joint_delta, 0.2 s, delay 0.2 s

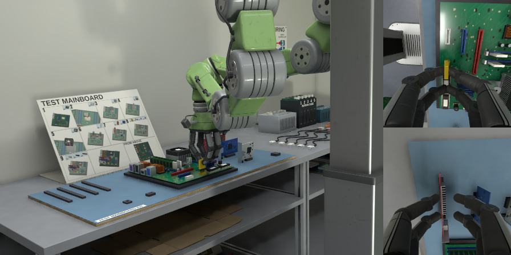R joints 9 33 35 29 139 120 -51, 645 -289 951, 0 0 -100, -100 -2 0, 23, tips 19 -20 147, 18 19 147, -18 19 147, -18 -20 147. L joints -30 -15 61 62 124 142 -24, 425 -3 930, -3 1 -100, 100 3 -3, 0, tips 18 7 146, 18 -10 146, -18 -5 145, -18 5 145. Torso joints 787. Base. Camera -551 967 1258, 72 -68 -16, -69 -72 -4

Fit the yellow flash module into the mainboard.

R500502498499501499501499t500501500i500500500m500500500r500500500 L501506479505515481514499t500475485i500535477m500532477r500468477 B500500500
